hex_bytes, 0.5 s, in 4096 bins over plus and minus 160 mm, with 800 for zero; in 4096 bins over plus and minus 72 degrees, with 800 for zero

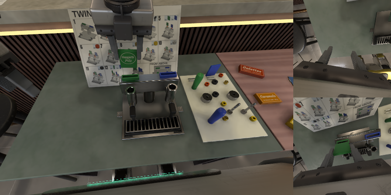R -51 194 280, -6 99 15, 100 5 7, 49. L -302 218 179, 0 100 0, 97 0 -24, 59. Base. Head -6 55. Camera 428, 0 82 57, 100 0 0

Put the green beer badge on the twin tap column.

7E17E58868018087DC956800800800800800800759800800800800800
